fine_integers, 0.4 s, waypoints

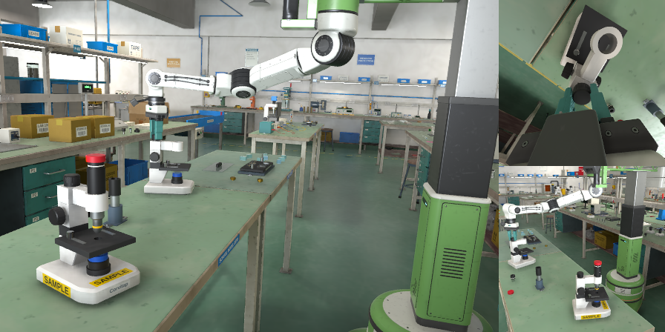R 1002 -76 225, 0 0 -100, -81 59 0, 31. Base. Camera 238 1371 422, 25 -95 -19, -97 -26 5
100172,-7565,22469,-14201,28007,26,3067,0,0,0

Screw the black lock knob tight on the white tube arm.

100090,-7570,22424,-14093,28060,39,4567,-20,0,0
